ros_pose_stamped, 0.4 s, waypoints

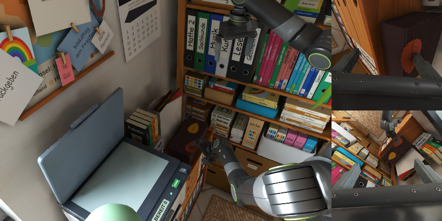R 592 119 665, 0 0 -100, 0 100 0, 110. L 631 186 63, 51 30 -81, 69 41 59, 110. Camera -86 560 1105, 71 -20 -67, -28 -96 -2
right_pose: {position: {x: 0.5918, y: 0.1188, z: 0.6650}, orientation: {x: 0.000, y: -1.000, z: 0.001, w: 0.001}}
right_gripper: {position: 0.1100}
left_pose: {position: {x: 0.6314, y: 0.1858, z: 0.0630}, orientation: {x: 0.469, y: 0.827, z: 0.270, w: 0.153}}
left_gripper: {position: 0.1100}

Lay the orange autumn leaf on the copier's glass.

right_pose: {position: {x: 0.5925, y: 0.1197, z: 0.6647}, orientation: {x: 0.000, y: -1.000, z: 0.001, w: 0.002}}
left_pose: {position: {x: 0.6407, y: 0.1894, z: 0.0758}, orientation: {x: 0.458, y: 0.810, z: 0.317, w: 0.182}}
left_gripper: {position: 0.0700}
